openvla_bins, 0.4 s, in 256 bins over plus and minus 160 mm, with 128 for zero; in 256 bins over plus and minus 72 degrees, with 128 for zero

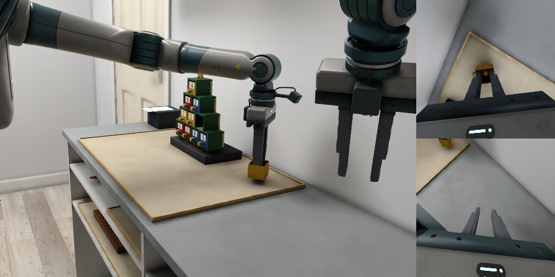R 226 45 580, 13 81 58, 91 14 -39, 34. L 136 73 1042, -2 97 26, -36 23 -90, 23. Base. Camera 395, 3 -96 -26

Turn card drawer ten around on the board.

128 128 128 128 128 128 68 88 123 143 130 56 109 50 128 128 128
